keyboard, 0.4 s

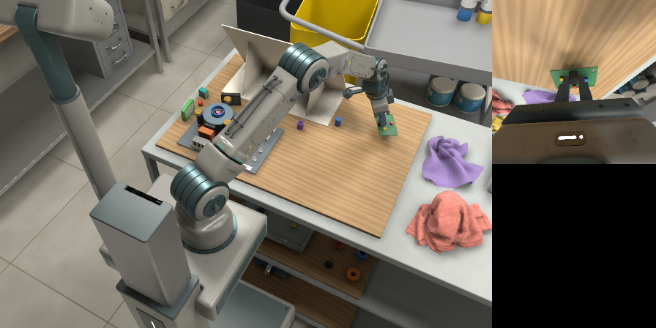R 410 1097 1095, 32 95 1, 1 -1 100, 17. Base. Camera 1180, -3 77 64, 100 3 0

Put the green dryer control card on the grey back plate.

> a88 r6 s32 e25 x8
